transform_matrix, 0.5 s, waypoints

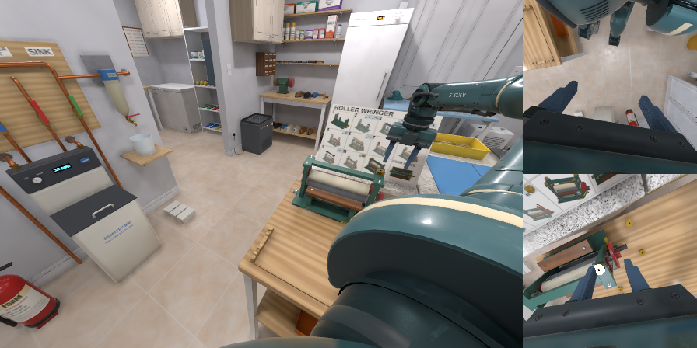R 213 -736 241, 1 0 -100, -98 -19 -1, 50. L 260 124 447, 0 0 -100, 0 100 0, 110. Base. Head -39 34. Camera 98 -55 542, 64 -51 -57, -62 -78 0
right matrix: 0.187 -0.982 0.008 0.213 -0.982 -0.187 -0.002 -0.736 0.004 -0.008 -1.000 0.241; gripper: 0.050
left matrix: -1.000 0.000 0.000 0.260 0.000 1.000 -0.001 0.124 0.000 -0.001 -1.000 0.447; gripper: 0.110
base: 0.000 0.000 0.000
head: -0.674 0.601

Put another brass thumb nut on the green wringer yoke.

right matrix: 0.775 -0.632 0.007 0.172 -0.632 -0.775 -0.003 -0.771 0.007 -0.002 -1.000 0.210
